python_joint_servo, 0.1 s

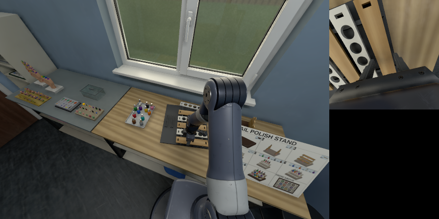R joints -22 54 97 0 28 101, 443 152 44, 0 0 -100, -98 -19 0, 55. Torso joints 547. Base. Camera 15 180 810, 63 21 -75, 32 -95 0
arm.servo_j([-0.378, 0.950, 1.700, -0.007, 0.490, 1.760])
arm.gripper.move(0.055)
torso.move(0.547)
base.move(0.000, 0.000, 0.000)

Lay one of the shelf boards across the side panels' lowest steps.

arm.servo_j([-0.377, 0.982, 1.692, -0.008, 0.464, 1.759])
